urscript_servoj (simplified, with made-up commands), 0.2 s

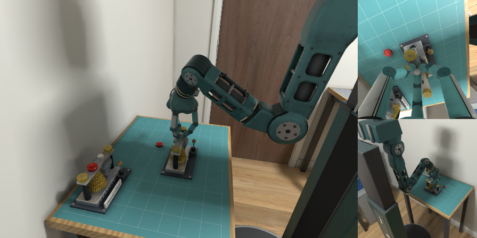R joints 3 -2 125 -29 -93 -143, 387 -74 102, 0 -1 -100, -64 77 -1, 10, tips 0 -13 152, 10 6 151, -13 8 151. Torso joints 726. Base. Camera 290 498 461, 16 -87 -47, -98 -20 3
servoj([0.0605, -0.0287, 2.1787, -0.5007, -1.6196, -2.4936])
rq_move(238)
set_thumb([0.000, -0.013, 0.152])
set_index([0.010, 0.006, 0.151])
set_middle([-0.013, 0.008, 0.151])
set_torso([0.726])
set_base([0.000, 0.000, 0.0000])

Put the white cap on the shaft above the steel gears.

servoj([0.0607, -0.0292, 2.1777, -0.5005, -1.6184, -2.4930])
rq_move(240)
set_thumb([0.000, -0.014, 0.152])
set_index([0.011, 0.006, 0.151])
set_middle([-0.014, 0.008, 0.151])
